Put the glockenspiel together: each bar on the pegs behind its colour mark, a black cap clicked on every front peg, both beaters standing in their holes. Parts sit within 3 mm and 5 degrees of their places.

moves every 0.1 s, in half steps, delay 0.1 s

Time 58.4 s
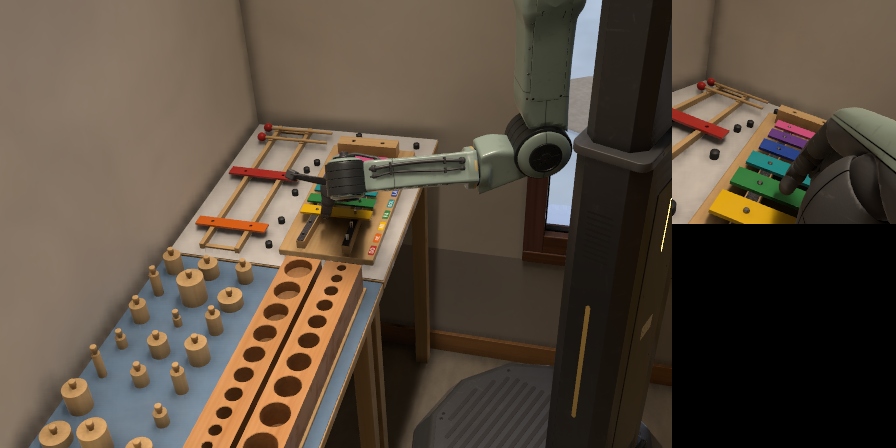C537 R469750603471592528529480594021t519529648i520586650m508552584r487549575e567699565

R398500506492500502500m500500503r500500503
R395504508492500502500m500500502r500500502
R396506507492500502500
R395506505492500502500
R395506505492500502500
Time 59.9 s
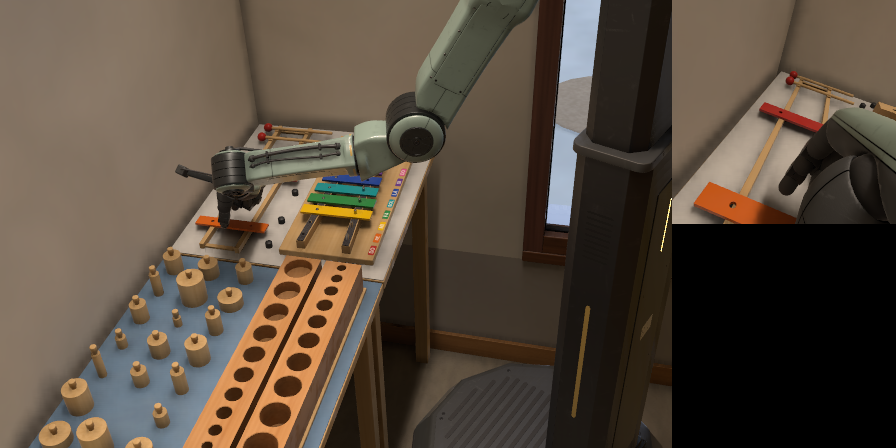C537 R418756605469594515530495595021t519528648i520585650m508552589r487549579e514687565

R501512506
R502520504t500501500i500501500
R501524502t500504499i500497499m500500499r500500499
R500522500t500500501i500499500m500500501r500500501
R500518500t500501500i500499500r500500501
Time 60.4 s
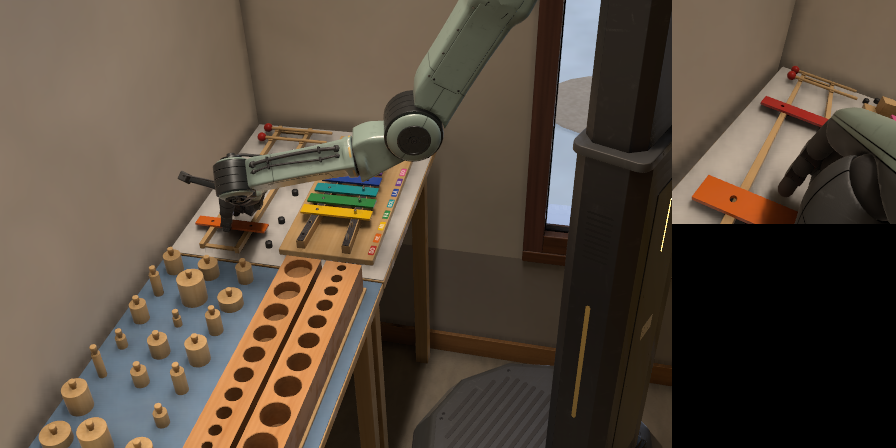C537 R418761606469594515530495595016t520532648i520582649m508552589r487549579e513687565

R503512501t500505499i500496499m500500498r500500498
Rt500499500i500499501m499501500r500499500
Ri500500501r500500501
R500500500r500500501
Rt500501500i500498500m500500501
Rt500505500i500495500
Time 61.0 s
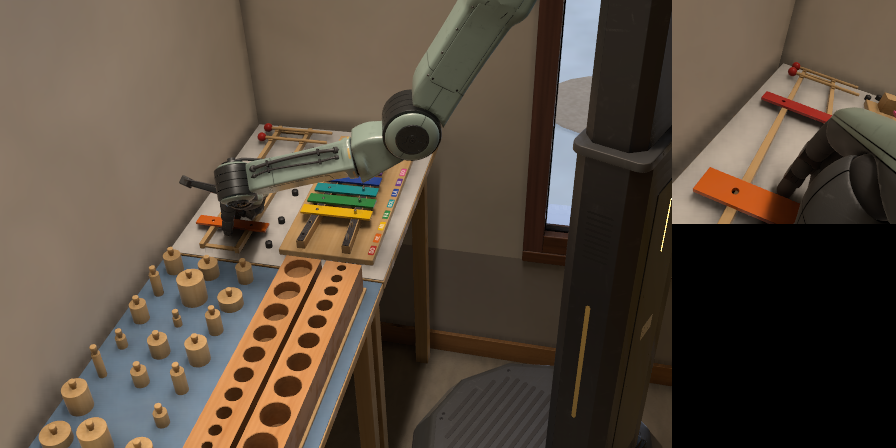C537 R418763606469594515530495595017t519531649i520581650m508553589r487548580e513687565

Rt500504499i500496499
Rt500508498i501491498m500500497r500500497
Rt501512497i502488497m500500496r500500496
Rt501512497i502488497
Rm500500496r500500497
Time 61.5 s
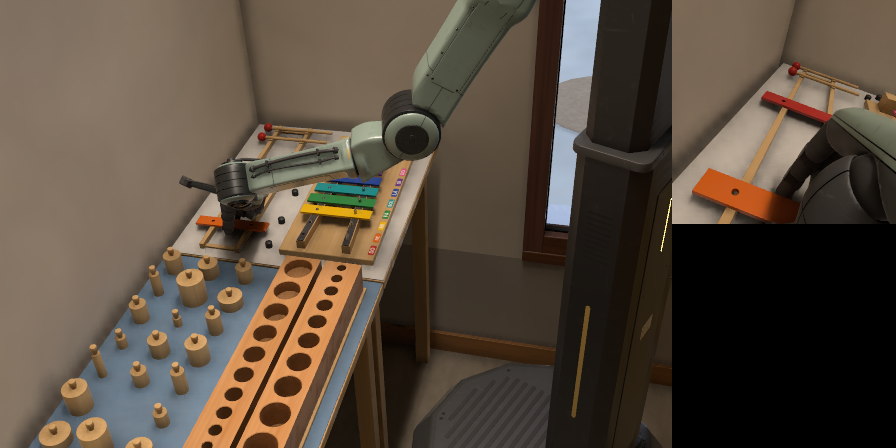C537 R418763606469594515530495595011t519535648i521577650m508553587r487548577e513686565

R500496500t501512497m500500496r500500497
R500492500m500500496r500500497
R500484500m500500496r500501497
R502470499t502512497m500500496r500501497
R510446497502500499500
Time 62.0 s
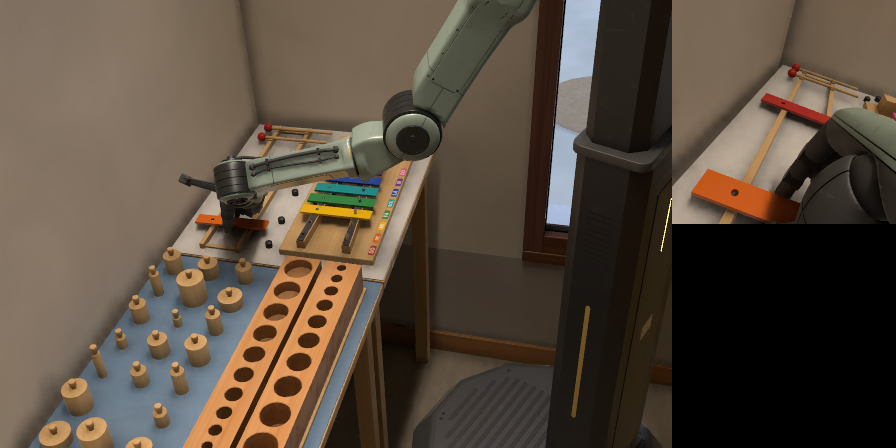C537 R418761606469594515530495595011t519535648i521577650m508553581r487549572e513687565

R522432495m500500497r500501497
R550448486504500500500
R578474480508500498500m500501498r500501498
R592492477510500497500
R594498476510500497500m500501499r500501499
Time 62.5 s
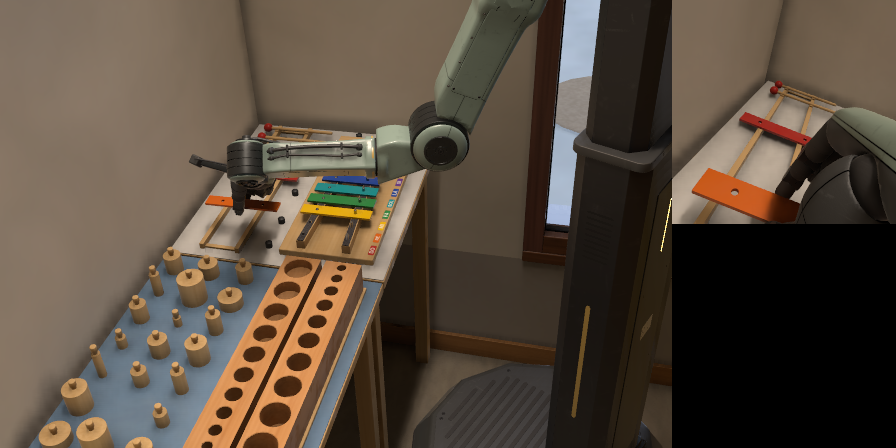C537 R428748603469594518529491595011t520535648i521577650m508553577r487550568e527693564

R594502476508500498500
R596504475508500498500
R597504477510500497500
R595504478510500497500
R590506478507500496500
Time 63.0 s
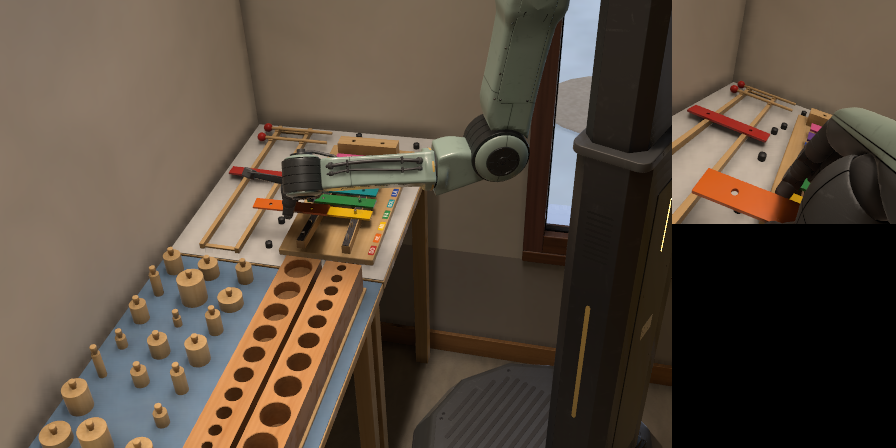C537 R454748597471592526529483594011t520535648i521577650m508554576r487551567e552699563

R580510479507500496500
R552518487
R522524495502502499500
R506518499
R500508500
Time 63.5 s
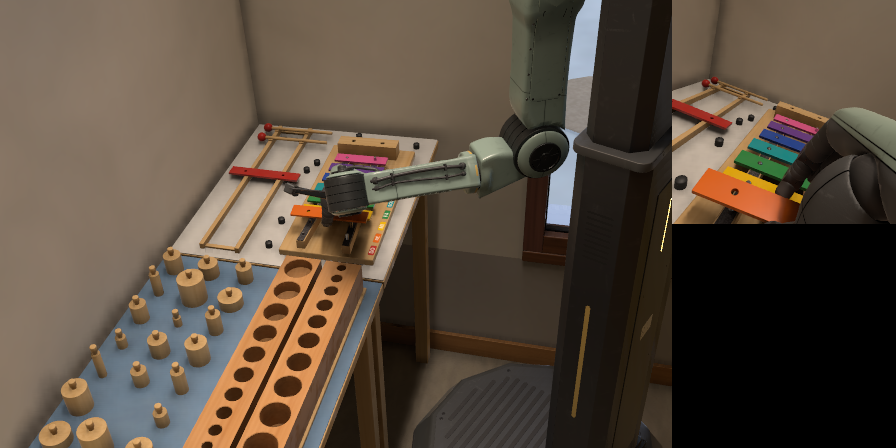C537 R472751593472591530529478593011t520535648i521577650m508554576r487551567e566699565

hold
hold
R501500502498500501500
R499502503
R501504502498500501500
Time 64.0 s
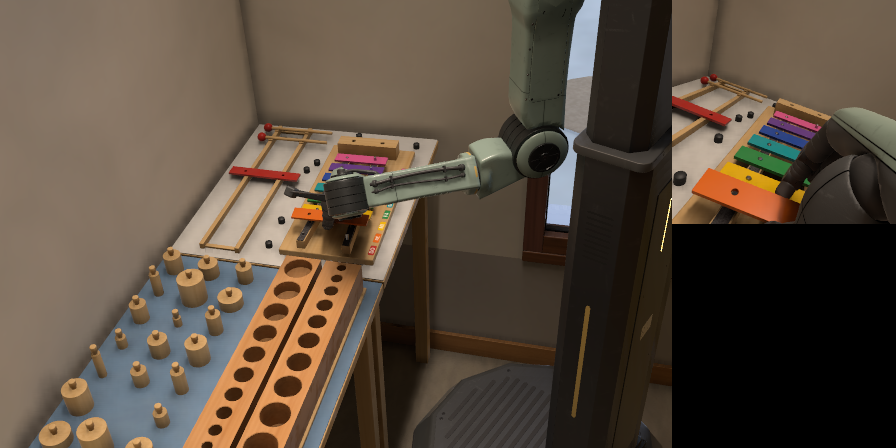C537 R472753593473591530529478593011t520535648i521577650m508554576r487551567e566699565

R500506500
R500508500
R500508500
R500506500
hold
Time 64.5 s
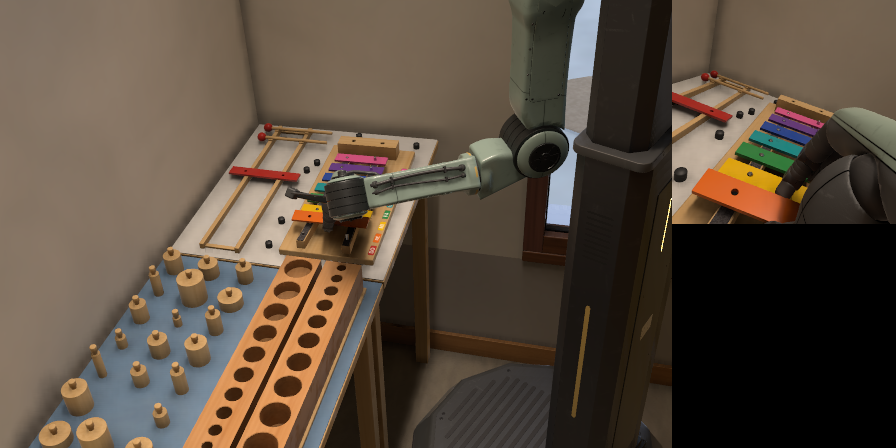C537 R472754593472591529529479593011t520535648i521577650m508554576r487551567e566699565

hold
hold
hold
R500502500
R500506500
R500510500
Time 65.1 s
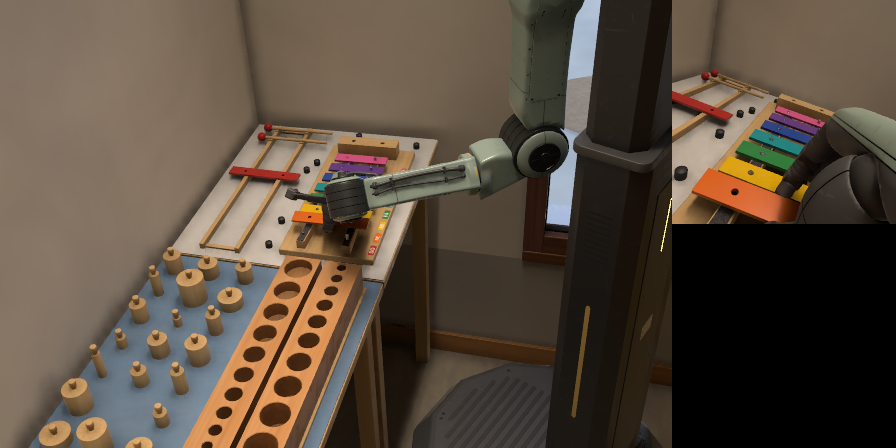C537 R472755593472591529529479593011t520535648i521577650m508554576r487551567e566699565

hold
hold
hold
R502502499t501506499i500494499
Rt500499500i500499500
R500502500i500501500
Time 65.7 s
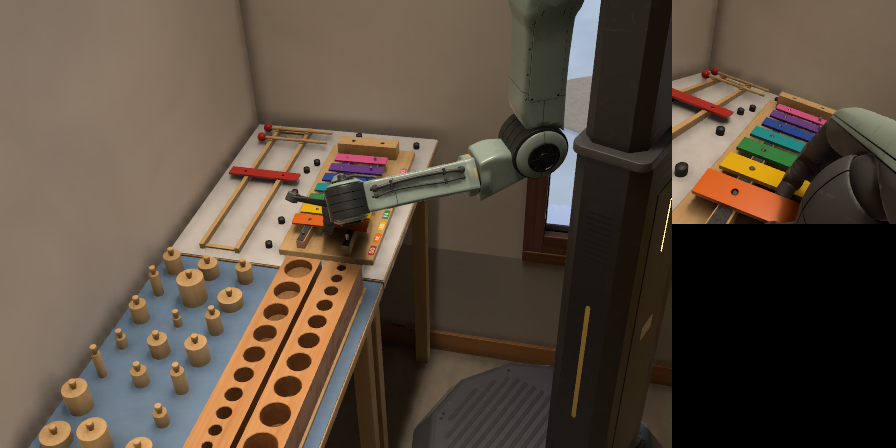C537 R472756593472591529529479593012t520535648i521577650m508554576r487551567e566699565

Rt500499500
R499500498t500499500i500502500
R499496498t500499500i500502500
R499484498t500495500i499506500m500500501r500500501
R497474504i499506500m500499506r500498506
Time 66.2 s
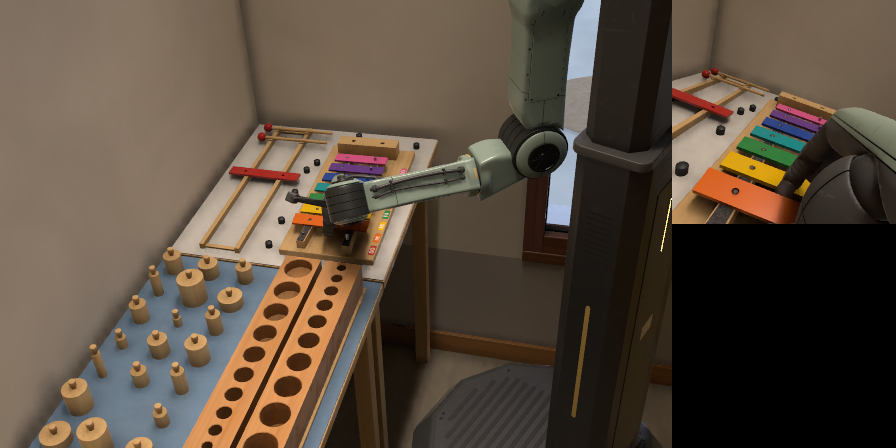C537 R472756593472591529529479593015t519533648i521579650m508554576r487551567e565699565

R484468525498500501500m500498509r500499506
R468468550496500502500i499501500m500498509r500499506
R455482568496500502500m500500507r500499506
R448498579496500500500i500499500m500500503r500499505
R446504584496500500500m500500503r500499504
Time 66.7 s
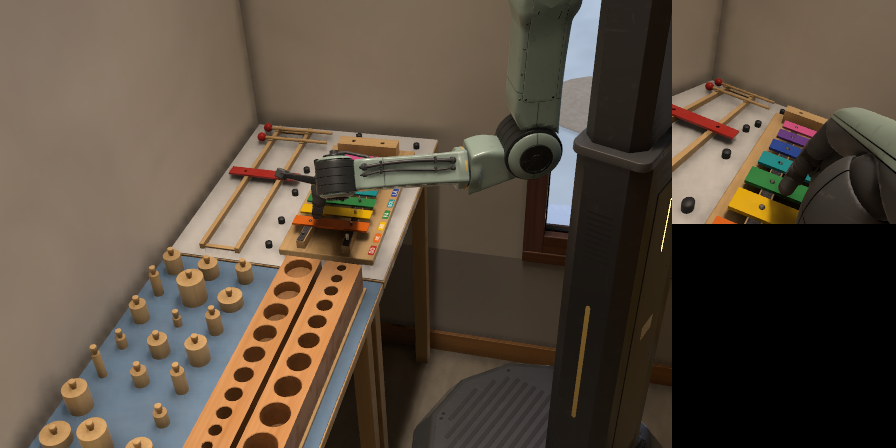C537 R465749602472592527529482594021t519529648i520585650m508552586r487549575e562699565

R446504584495500503500m500500502
R446504584495500503500m500501502
R446504584496500502500
R446504584496500502500
R445504583495500503500
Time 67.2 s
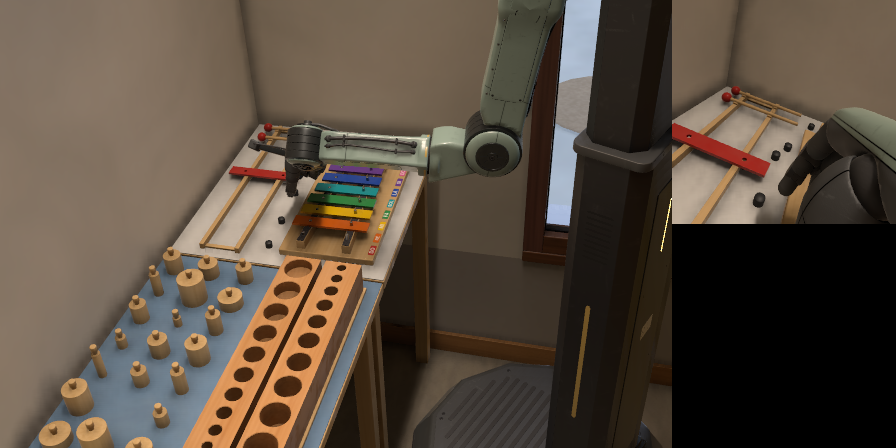C537 R450751625471593522529487595021t519529648i520585650m508552589r487548579e547698567

R445504583495500503500
R448504583496500502500
R449506581496500502500
R453510572495500503500
R469516547
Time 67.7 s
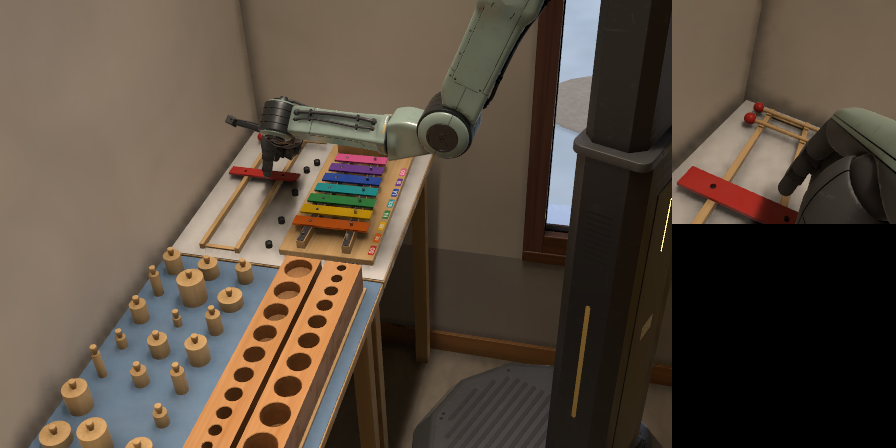C537 R436753647470594517529493595021t519529648i520585650m508552589r487548579e528693577

R486522521
R497516504
hold
hold
hold
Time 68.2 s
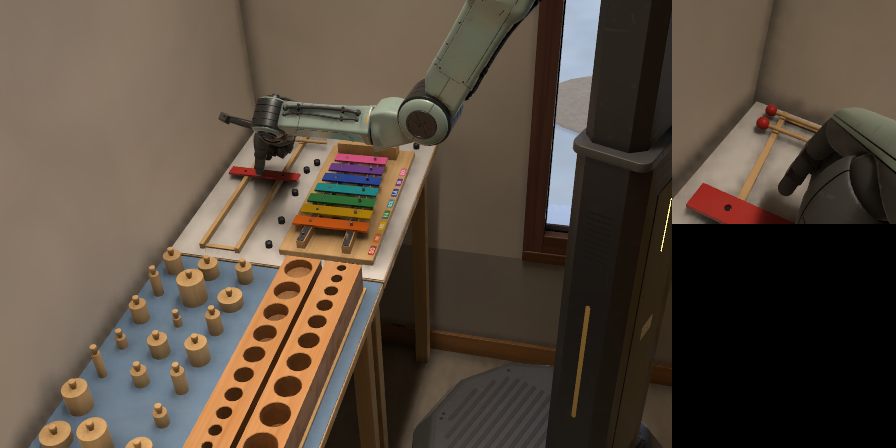C537 R431756653469594515529494595021t519529648i520585650m508553589r487548579e522690581

R497518499500502500500t500501500i500498500
R496534497
R499532498500502500500t501505499i501494499m500500499r500500499
R500522500t500502500i500498500m499500500r500500501
Rt500503500i500496500r500500499
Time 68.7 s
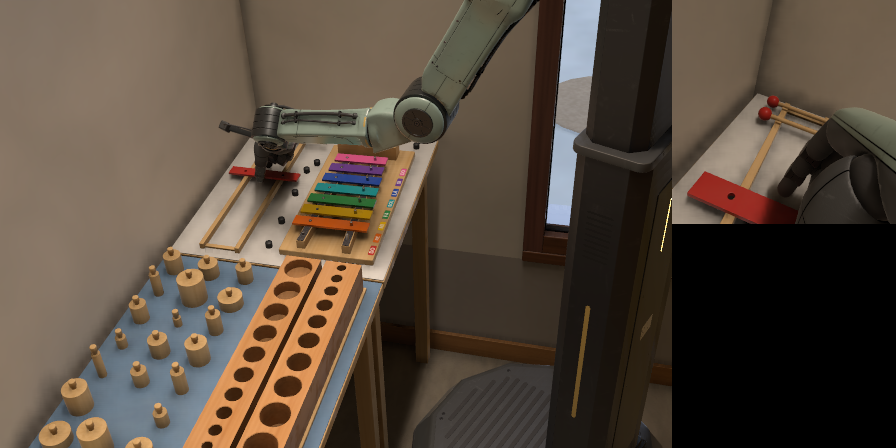C537 R431762653469594516530494595018t520530648i520582650m508553589r487548579e520689582

R500502500t500506499i500493499m500500497r500500497
Rt501511498i502488497m500500496
Rt500498500i500503500m500500501r500500502
Rt500498501i500501501r500500503
Rt500503500i500496500m500500502r500500501
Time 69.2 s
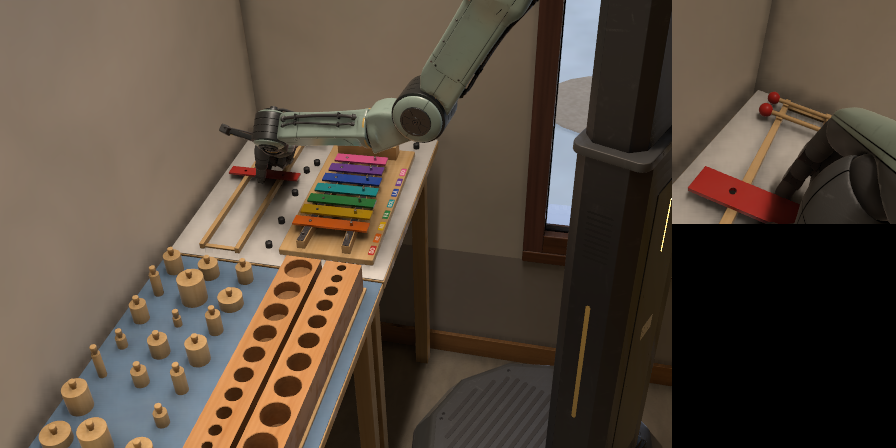C537 R431763653469594516530494595012t520534648i521577649m508552586r487548577e520688582

Rt501509498i501489497m500500496r500500496
Rt501512497i502487496
Rt501512497m500500496r500500496
R500498500t501513497m500500496r500500497
R500494500m500500496r500500497
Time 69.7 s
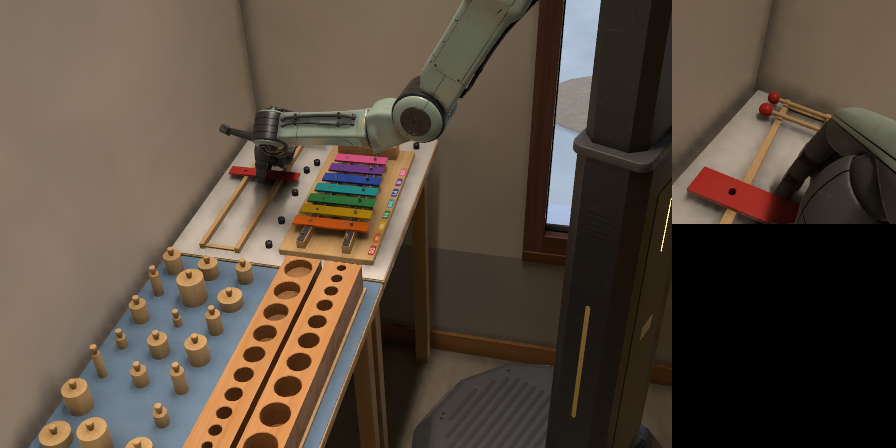C537 R431763653469594516530494595011t520534648i521576649m508552585r487548575e520688582

R500482500m500500496r500501497
R502470499
R506448490m500500496r500501497
R511430478502500499500
R524444453504500498500m500501497r500501497
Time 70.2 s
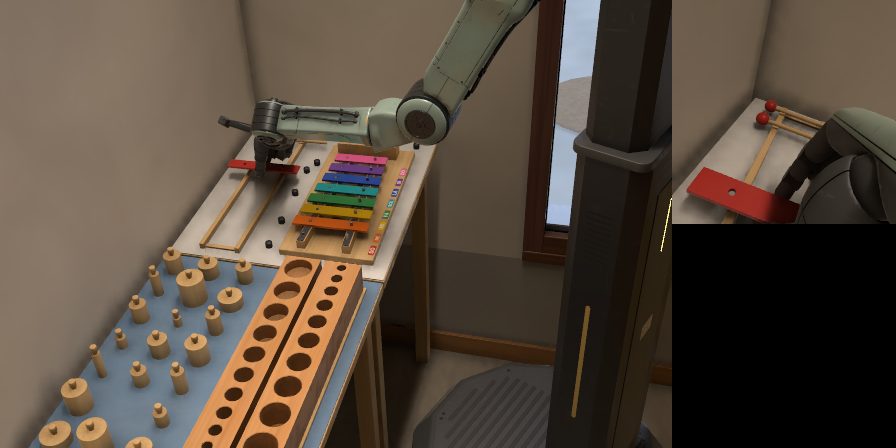C537 R432756652469594516530494595011t520534648i521576649m508553579r487549571e522690581

R537472427504500500500
R546492413506500499500
R547498410506500499500m500501499r500501499
R547502410505500497500
R547504410505498497500
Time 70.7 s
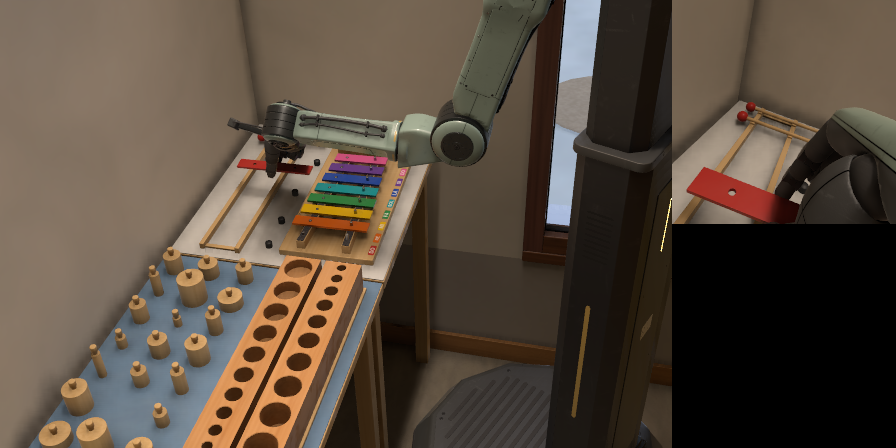C537 R442748634470593520530489595012t520534648i521576649m508554576r487551568e537696571

R547504410505498497500
R547502410505500497500
R547502410505500497500
R547502410505500497500
R547502410505500497500
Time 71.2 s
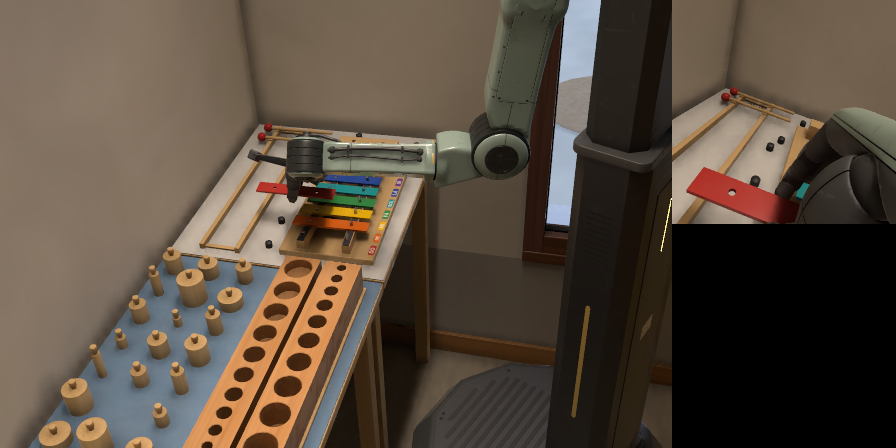C537 R455748609471592526530483594012t520534648i521576649m508554575r487551567e552699565

R546504413504498498500
R545506416504498498500
R543508420504500498500
R527516446504500498500
R512524475
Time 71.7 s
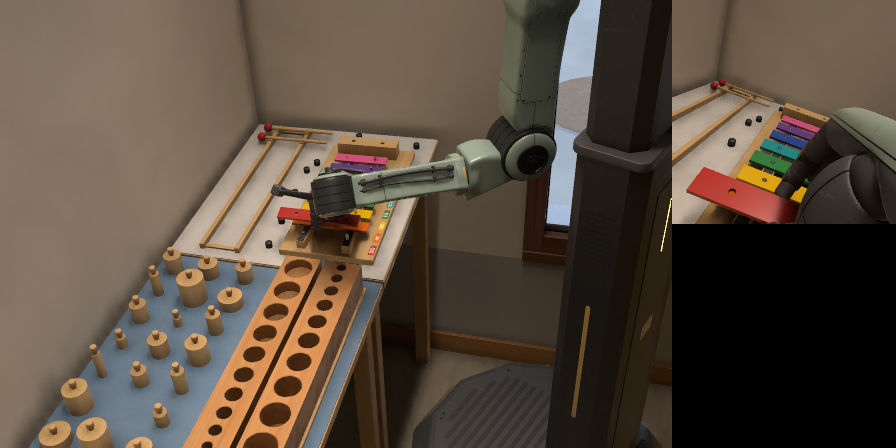C537 R467749586472591530529478593012t520534648i521576649m508554575r487551567e561699564

R503520494
hold
hold
hold
R500504500496500500500
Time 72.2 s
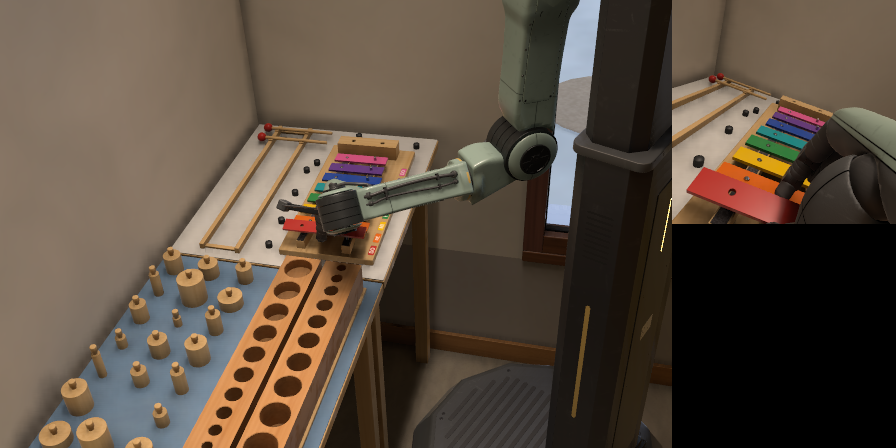C537 R469752583473591531529477593012t520534648i521576649m508554575r487551567e561699564

R498508501492502502500
R501510502
R501510502
hold
Rt503513497i501490498
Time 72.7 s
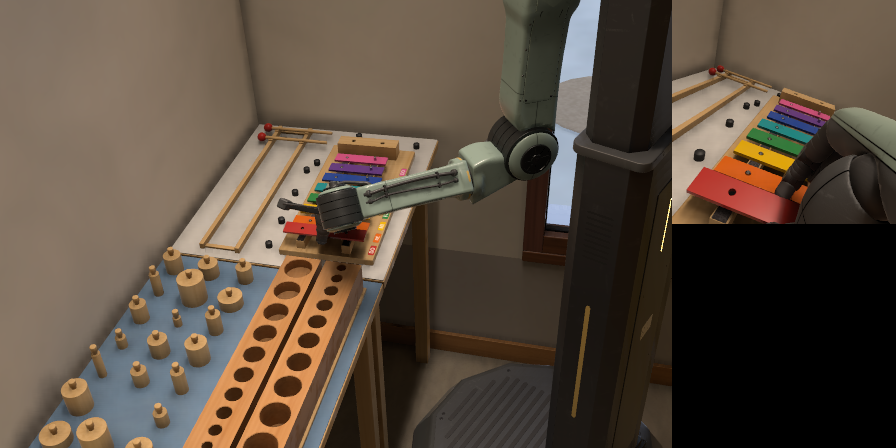C537 R469755583472592528530481594012t520534648i521576649m508554575r487551567e561699564

hold
hold
R500500500500498500500
R500502500500496500500
R500506500500496500500t501511497
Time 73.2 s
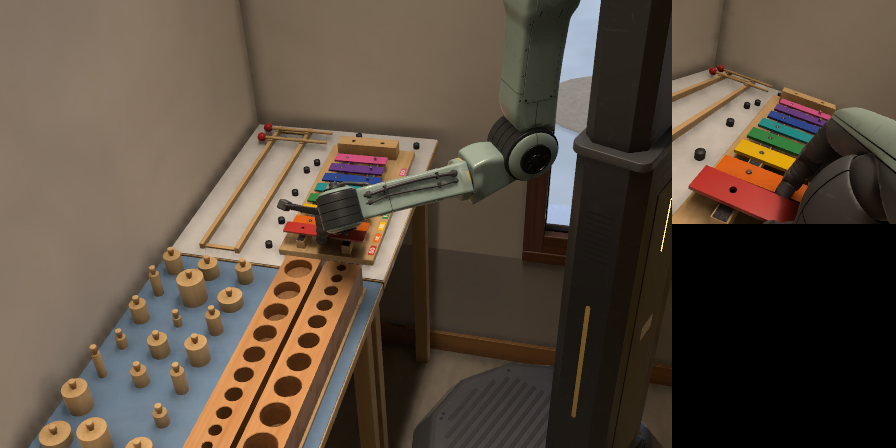C537 R469755583472592528529481594011t521535648i521577650m508554575r487551567e561699564

R500510500
hold
hold
hold
R501502502t501506499i501494499
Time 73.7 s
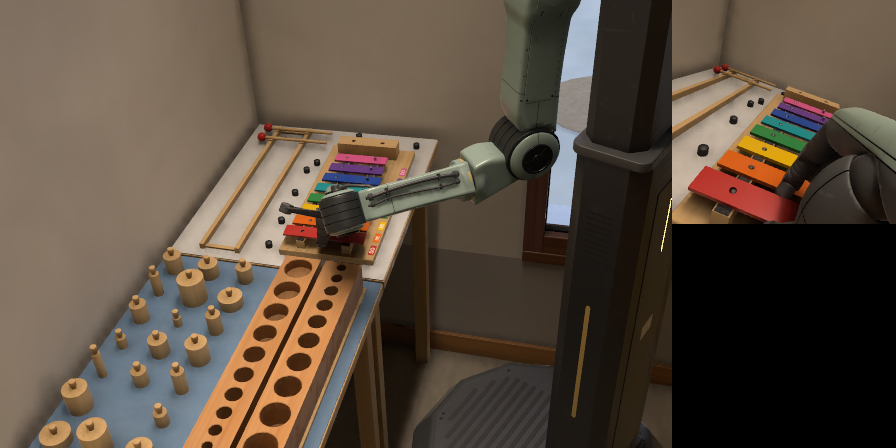C537 R469756583472592527527480594012t520535648i521577650m508554575r487551567e562699564

R501504502t501500500i500500501
Rt500499500i500501500
hold
R500502500t500499500i500502500
R499498498i499503500
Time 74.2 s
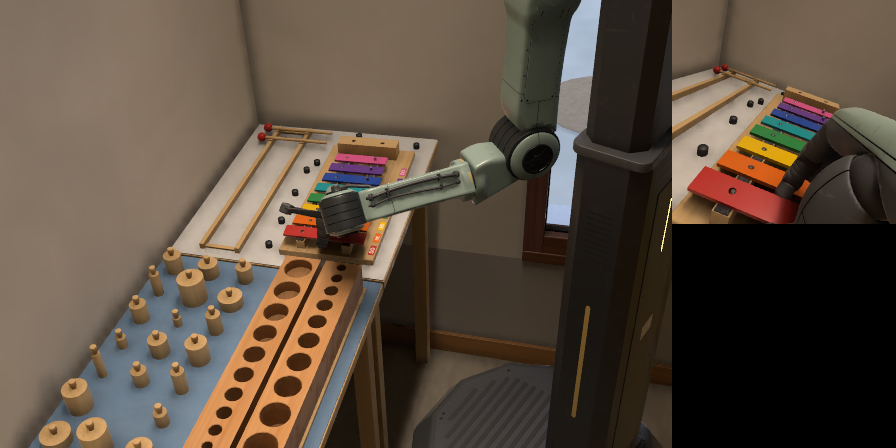C537 R469756583472592528527480594014t520533649i521577650m508554575r487551567e562699564

R499484498t500496500i499506500
R499468503t500497500i499506500
R498454526498498496500t500498500m500499503r500499502
R497448552494496494500m500498508r500499506
R493468579493494492500m500498509r500498509
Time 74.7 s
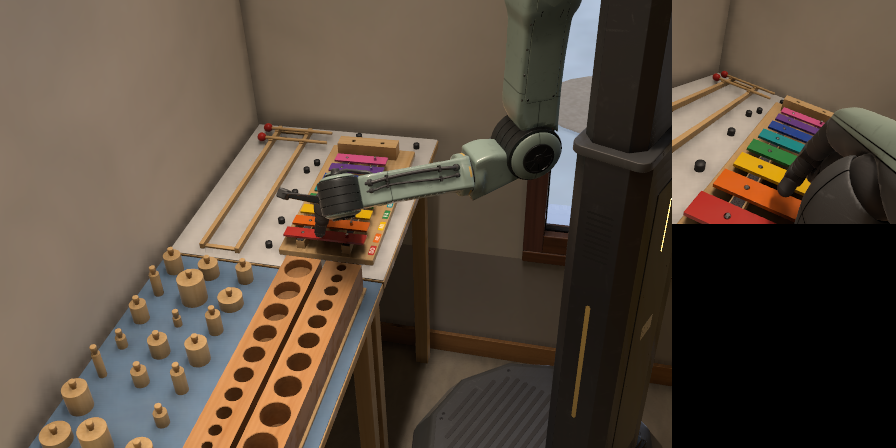C537 R468749587473593526526481595020t520530649i520583650m508554577r487551568e562699565

R492492598494494489500t499500500m500498506r500498508
R492502605493494488500i500499500m500499504r500499506
R490502606492494490500m500500503
R491502608494494489500m500500503r500500502
R492502607493494488500
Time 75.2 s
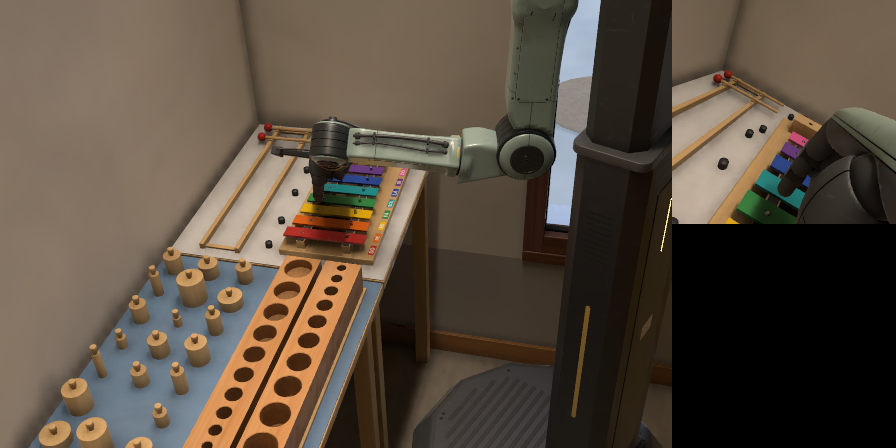C537 R466746613482597516519487597019t519530649i520583650m508551586r487549579e562699565

R490502606494494489500m500501502
R490504606494494489500
R490504606493492488500m500501502
R491502608493492488500
R491504608494494489500
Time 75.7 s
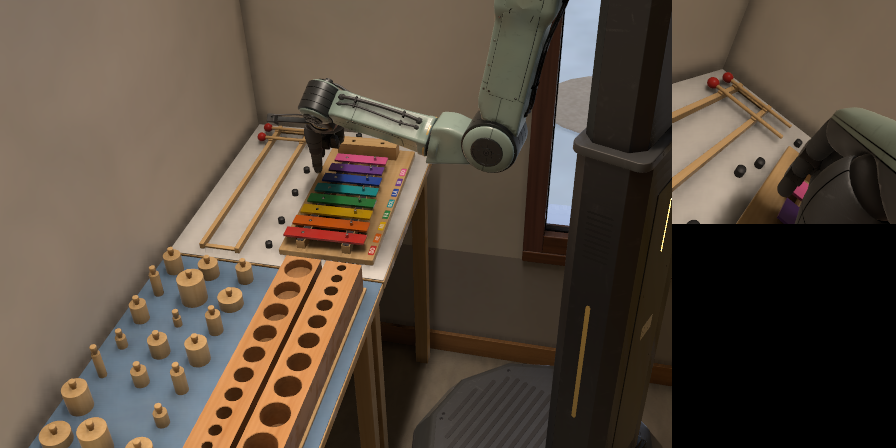C537 R464747642492599508511493599019t519530649i520583650m508552589r487549579e549698570

R490508602492494490500
R492526582495496491500
R493544558497496495500
R497546531
R499536510502500499500
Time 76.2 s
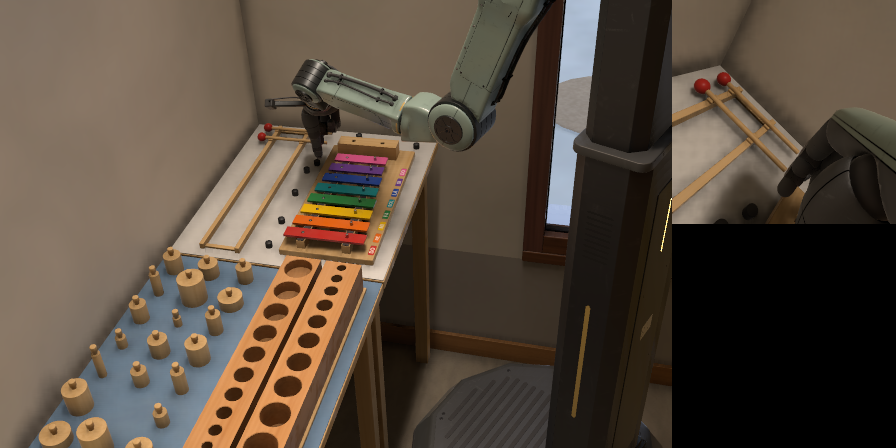C537 R463754664500600501506499600019t519530649i520583650m508552589r487549579e536694583

R499522498
hold
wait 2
Ri500499500
Rt500504499i500495499m500500499r500500499
Rt500501500i500498500m500501500r500500501
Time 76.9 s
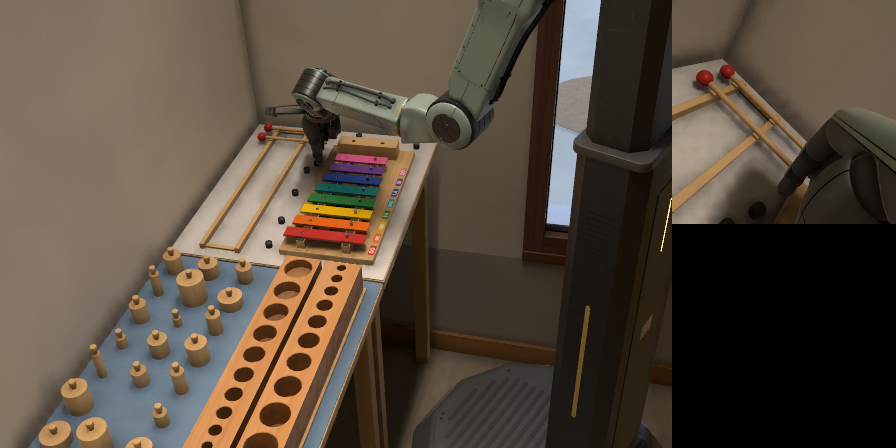C537 R463758665500600502506498600019t519530649i520583650m508552589r487549579e535694583

Rt500502500i500497500r500500501
Rt501505499i501494499m500500498r500500498
Rt500499500i500499500m500500501r499500500
Rt500499500i500502500r500500501
Rr500500501
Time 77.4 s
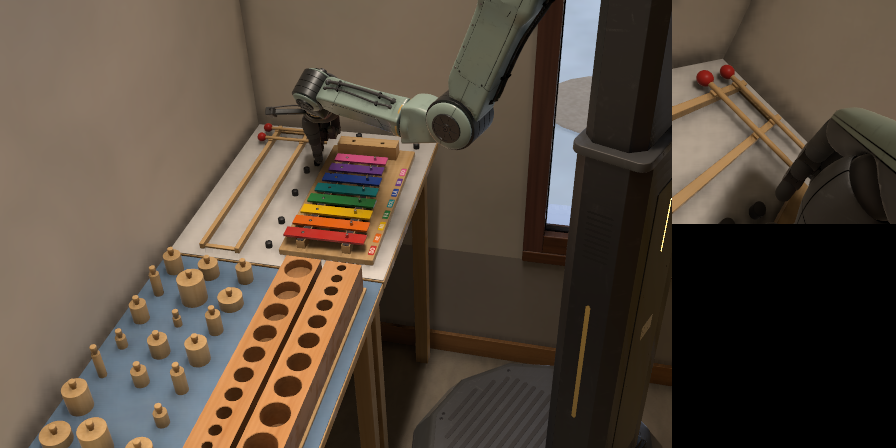C537 R463758664500600502506498600012t520534648i521577649m508552588r486549578e535694583

Rt500499501
R496506505t500502500i500497500
R488514511t500504500i500496500
R485520510t500502500i500499500
R491524505t500504499i500497499m500500499
